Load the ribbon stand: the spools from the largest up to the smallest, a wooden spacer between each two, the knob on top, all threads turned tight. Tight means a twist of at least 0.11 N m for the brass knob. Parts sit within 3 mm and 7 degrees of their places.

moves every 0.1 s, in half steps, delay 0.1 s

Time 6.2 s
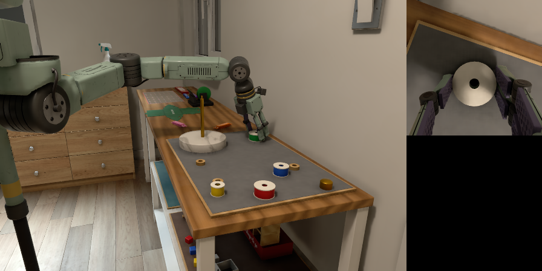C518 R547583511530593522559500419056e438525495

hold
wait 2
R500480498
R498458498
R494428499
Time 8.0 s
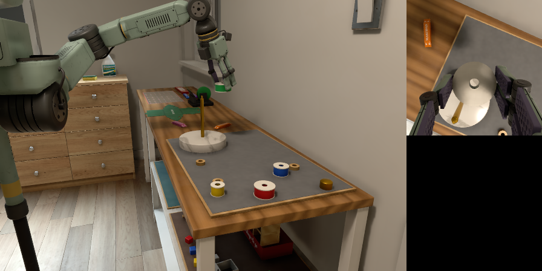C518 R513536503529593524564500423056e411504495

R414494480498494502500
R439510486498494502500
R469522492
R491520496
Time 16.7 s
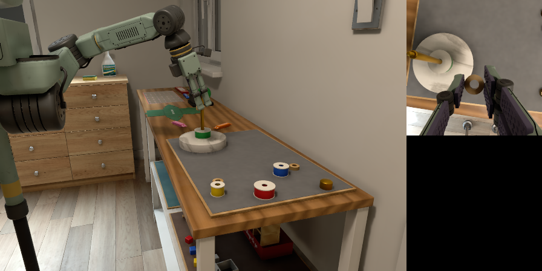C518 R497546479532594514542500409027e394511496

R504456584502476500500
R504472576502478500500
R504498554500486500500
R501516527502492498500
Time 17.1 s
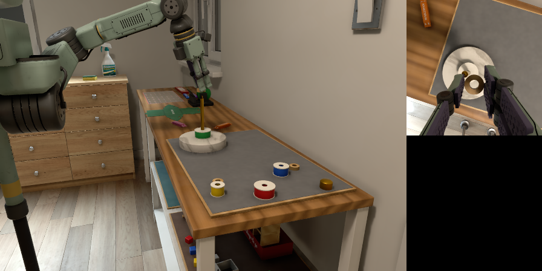C518 R498536496529594520557500418027e395506495

R500516510
R500506502
R500500500500500500500
hold
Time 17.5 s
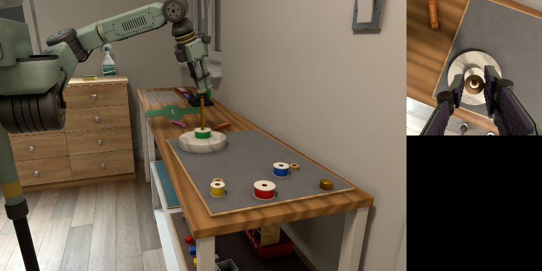C518 R498539500528593521560500420027e394507495

R500502500
R502512498
R502526498
R502534498
R500540500
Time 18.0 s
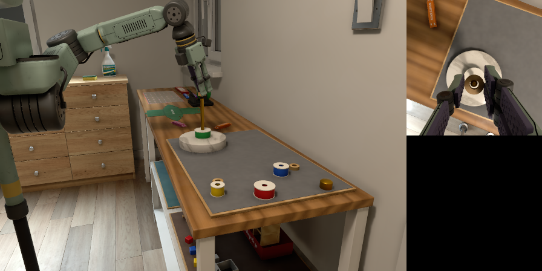C518 R498542500528593521560500420027e394508496

R500552500
R500568500
R500578500
R500580500
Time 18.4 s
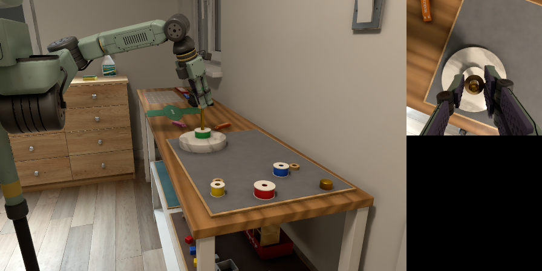C518 R498554500528593521560500420027e393513497

R500574500
R498566500
R498548500
R500528500500500500513
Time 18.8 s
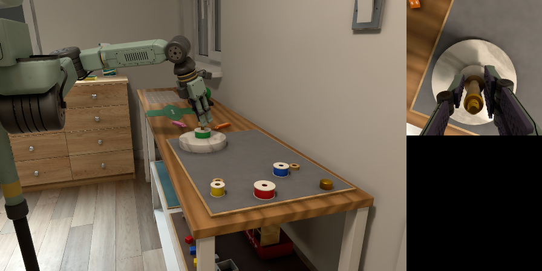C518 R498568500528593521560500420027e392520498

R500510500
hold
hold
R500500500
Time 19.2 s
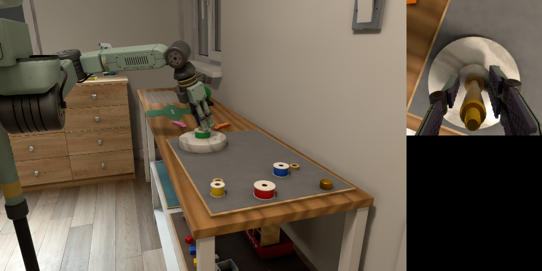C518 R498571500528593521560500420040e392521498

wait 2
R500478500500500500526
R500454500
R500422500e505470495
R500406500
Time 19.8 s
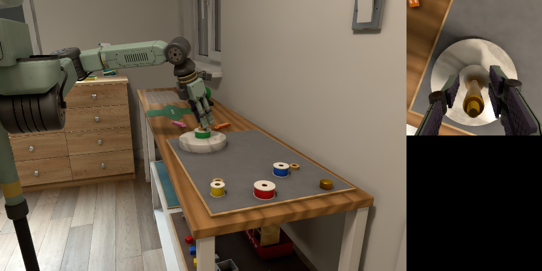C518 R498566500528593522560500420043e392519498

R500392500
R500394498
R503412496
R506436491500502500500
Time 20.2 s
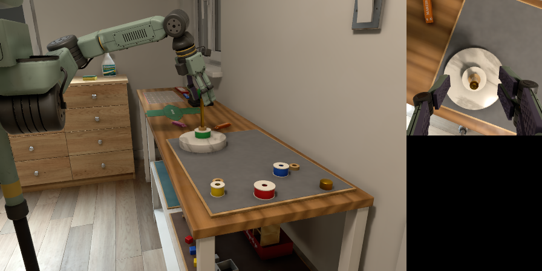C518 R498546499529593521560500420066e394510496

R514466470500506500500
R523490443500512500500
R532512419500518498500
R536524405500520498500
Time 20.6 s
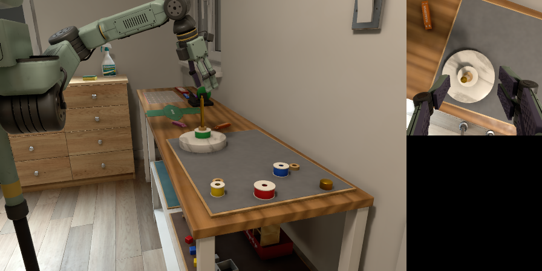C518 R501537493529593520556500417066e397506495

R538532399500520498500
R539534402500520498500
R537536403500520498500
R539536404500520498500
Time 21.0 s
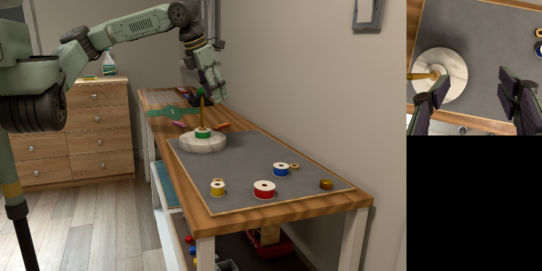C518 R509543473533593516544500410066e406505496

R539538402498520498500
R537538403498520498500e568512497
R537538403498522498500
R538540399500522498500
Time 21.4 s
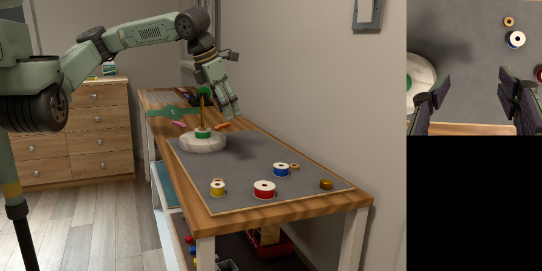C518 R516551454536592512531500405066e419506495

R537540403500520498500
R537540403500520498500
R536540405498520498500
R536542405498520498500
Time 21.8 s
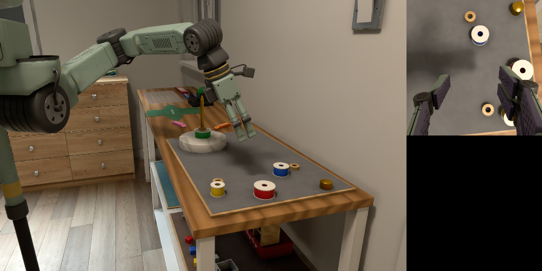C518 R524559433538592507517500401066e435507492

R536544407500520498500
R533544415500518498500
R524536439500512498500
R515528464498508498500
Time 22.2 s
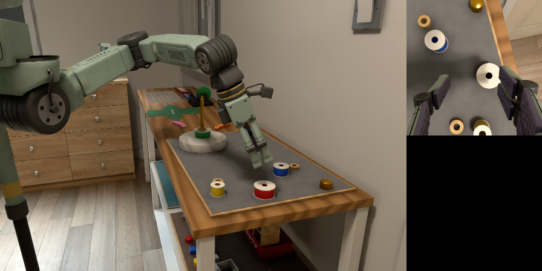C518 R531568415540592502503501400066e451510485

R507516485
hold
hold
hold
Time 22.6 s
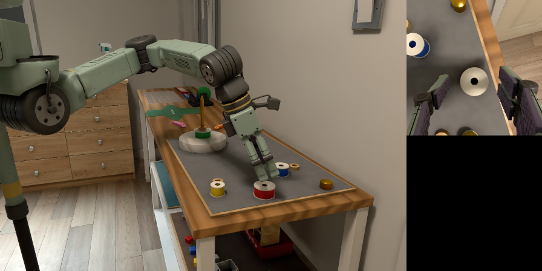C518 R533572410541591500500500400066e456512483

hold
R500520500
R500540500
R500552500500500502500
R500548500
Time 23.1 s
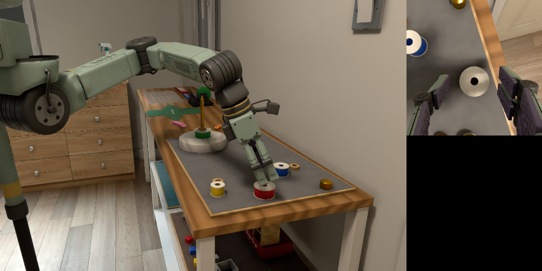C518 R533576410541591500500500400066e456514483

R500538500
R498524500
R498512500
hold
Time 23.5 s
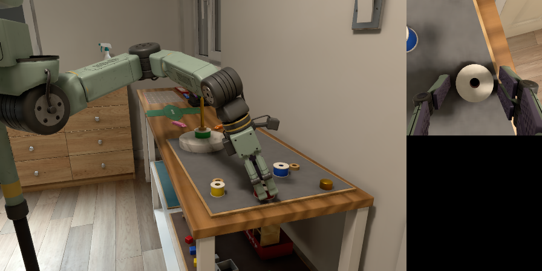C518 R533583410540592500500500400066e457517484

hold
R500498500500500500480
hold
hold
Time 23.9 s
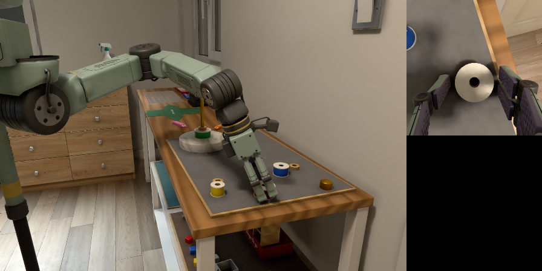C518 R533584410540592500500500400065e457518484

hold
hold
hold
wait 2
R500478502
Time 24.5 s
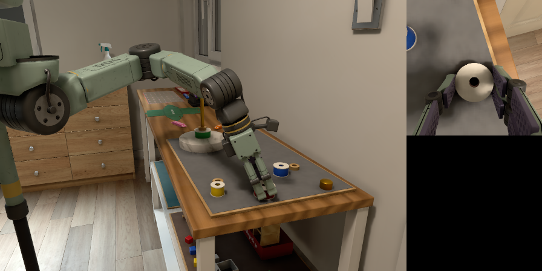C518 R533584410540592500500500400048e457518484

R499452506
R492422521500494500500
R485408538500488500500
R476406561500484500500
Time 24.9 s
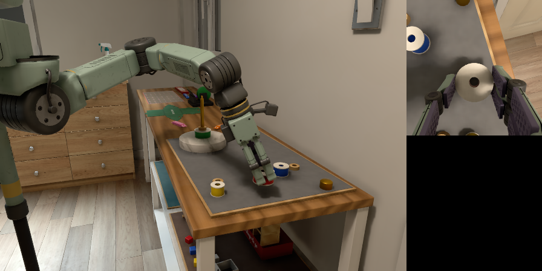C518 R532573412540592501502500400048e455513484

R472416574500480500500
R467430585500476500500
R464438595502474500500e424482526
R461450598502474500500
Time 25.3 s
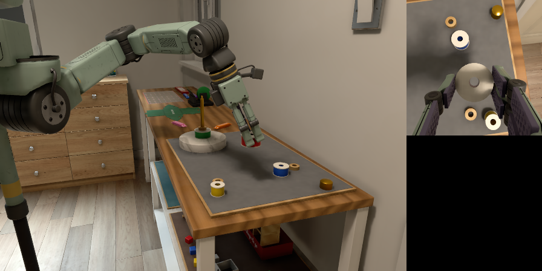C518 R526556428540591506517500401048e441505489

R460454602500472502500
R460460604500470502500
R458462604500470500500
R457464606502470500500
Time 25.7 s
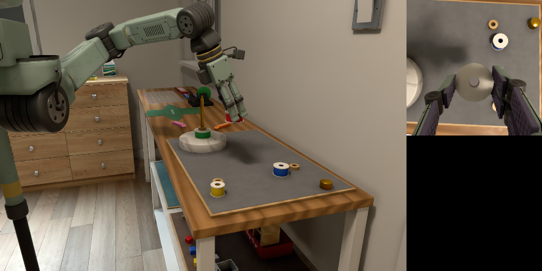C518 R518547448538592514535500406048e425503493

R457464608502470500500
R459466606500472500500
R457468606500472500500
R457470606500470500500
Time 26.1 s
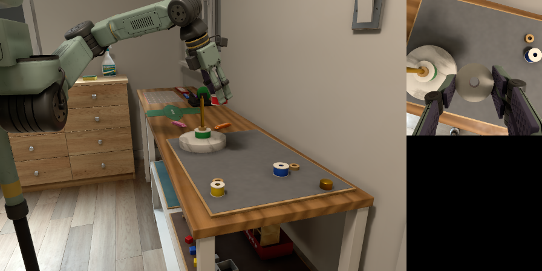C518 R509540470535591521553499415048e409502494

R457474608502470502500
R460482602502472502500
R462492594502474500500
R473508568502480500500
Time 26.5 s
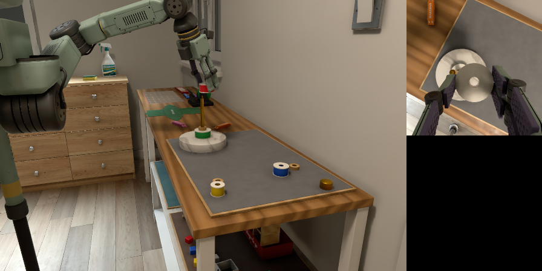C518 R500535492529592528570500428048e399502494

R485520538500488500500
R495518515
hold
hold
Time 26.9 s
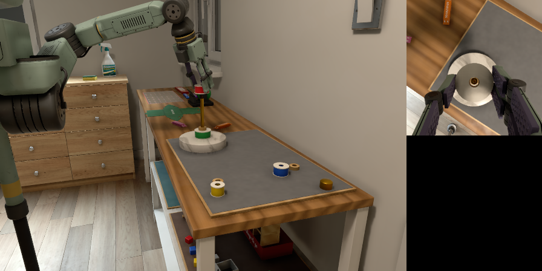C518 R497538499527592529575500434048e394503494

R500500500502500500500
R500500500
R500502500
R500512498
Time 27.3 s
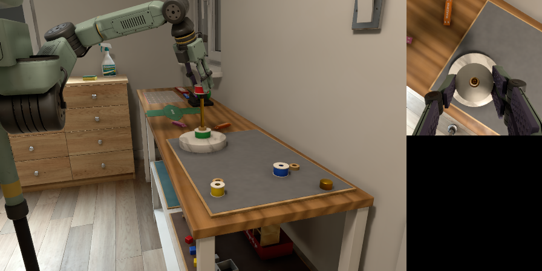C518 R497538499527592530575500434048e394503494

R500522500
R500530500
R500534500
R500548498e496530509
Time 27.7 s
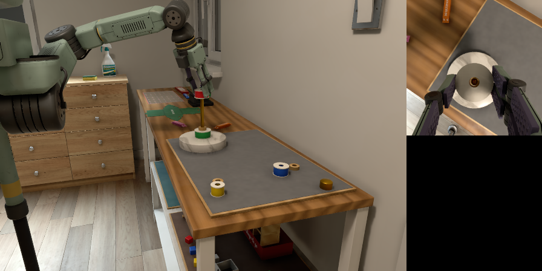C518 R497542499526592530575500434048e394505494

R500564500
R500574500
R500576500
R498568500
